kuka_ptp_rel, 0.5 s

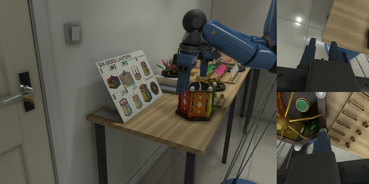R joints -34 0 110 0 -110 -3, 367 -20 185, 0 0 -100, 61 -79 0, 0. L joints 31 -9 128 0 -113 -25, 337 369 231, 9 5 -99, 10 -99 -4, 31. Torso joints 832. Base. Camera 85 1095 489, 48 -81 -34, -86 -51 0

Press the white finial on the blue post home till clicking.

R: PTP_REL {A1 0.07, A2 -0.22, A3 -2.62, A4 0.02, A5 2.77, A6 -0.07}
R: GRIP(0.4)
L: PTP_REL {A1 -0.07, A2 0.19, A3 -0.26, A4 -0.03, A5 0.00, A6 0.06}
